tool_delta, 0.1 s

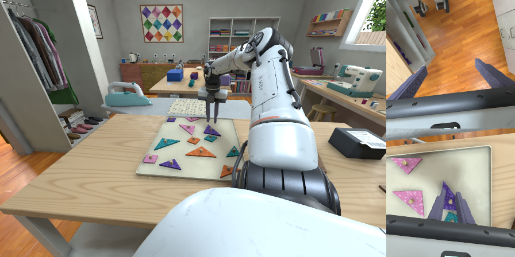R 97 359 712, 5 99 15, 94 0 -34, 26. L -459 55 -101, 0 100 0, -37 0 -93, 128. Base. Head -68 30. Camera 418, 0 50 87, 100 0 0

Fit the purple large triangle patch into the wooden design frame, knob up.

R481503505500487500500 L500500500 B500500500
